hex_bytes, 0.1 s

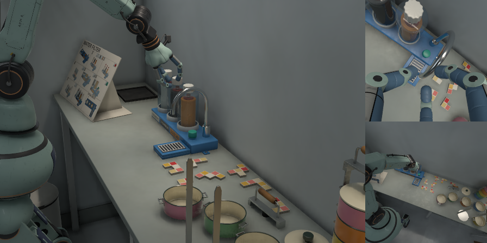R -37 499 1556, 41 88 24, 52 -1 -85, 29, tips 0 -23 147, 20 11 147, -19 11 147. Base. Camera 777, 0 39 92, 100 -1 0

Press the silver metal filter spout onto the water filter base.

77471179A86280472DCBA800800800800800800800800800800800800
